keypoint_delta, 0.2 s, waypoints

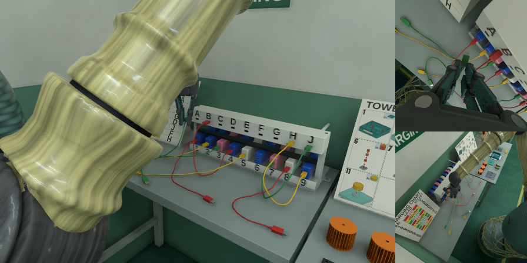R -34 266 855, 1 100 9, 99 0 -10, 12. Base. Camera 435, 1 34 94, 100 -2 0

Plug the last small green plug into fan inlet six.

R549504467514501499494500495
